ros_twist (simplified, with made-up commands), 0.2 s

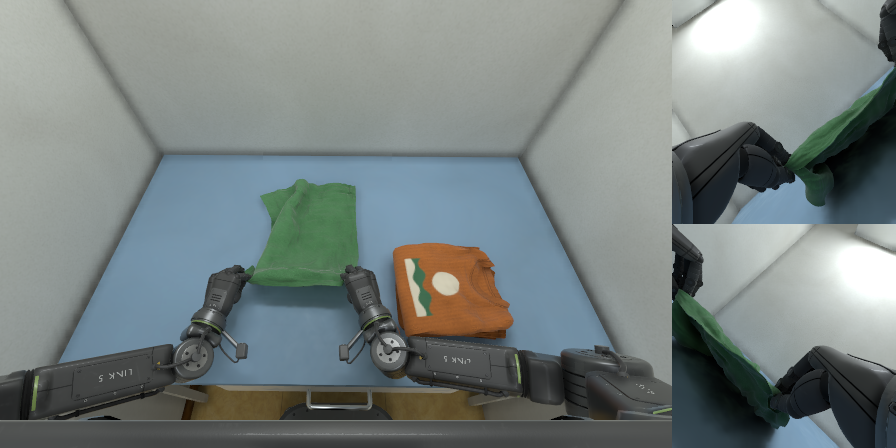R 417 -22 877, 66 24 -71, 67 24 70, 0, tips 12 32 105, 18 43 106, 4 42 106, -10 38 102, -23 40 92. L 418 206 877, 69 -15 -71, -69 15 -70, 0, tips 10 -35 105, 21 -39 104, 2 -43 106, -11 -38 103, -23 -39 92. Base. Head 0 54. Camera 125 1 1499, 58 0 -82, 0 -100 0

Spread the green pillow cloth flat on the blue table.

right_twist: {linear: {x: -0.118, y: 0.000, z: -0.056}, angular: {x: -0.01, y: 0.08, z: -0.02}}
right_gripper: {position: 0.000}
right_thumb: {thumb_x: 0.000, thumb_y: 0.000, thumb_z: 0.000}
right_index: {index_x: 0.000, index_y: 0.000, index_z: 0.000}
right_middle: {middle_x: 0.000, middle_y: 0.000, middle_z: 0.000}
right_ring: {ring_x: 0.000, ring_y: 0.000, ring_z: 0.000}
right_little: {little_x: 0.000, little_y: 0.000, little_z: 0.000}
left_twist: {linear: {x: -0.116, y: 0.002, z: -0.057}, angular: {x: 0.01, y: 0.08, z: 0.00}}
left_gripper: {position: 0.000}
left_thumb: {thumb_x: 0.000, thumb_y: 0.000, thumb_z: 0.000}
left_index: {index_x: 0.000, index_y: 0.000, index_z: 0.000}
left_middle: {middle_x: 0.000, middle_y: 0.000, middle_z: 0.000}
left_ring: {ring_x: 0.000, ring_y: 0.000, ring_z: 0.000}
left_little: {little_x: 0.000, little_y: 0.000, little_z: 0.000}
cmd_vel: {linear: {x: 0.000, y: 0.000}, angular: {z: 0.00}}
head: {pan: 0.00, tilt: 0.00}
